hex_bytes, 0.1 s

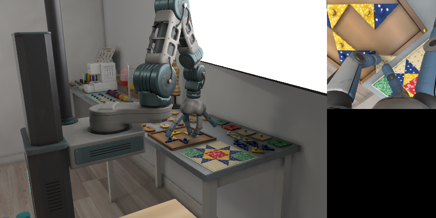R 112 410 1205, -3 100 6, 48 7 -87, 9, tips 0 -14 158, 122 0 140, 0 14 158, -121 0 140. Base. Camera 465, -1 24 97, 100 3 0

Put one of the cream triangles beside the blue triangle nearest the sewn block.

8007FC842800800800FFF800800800800800800800800800800800800800800800
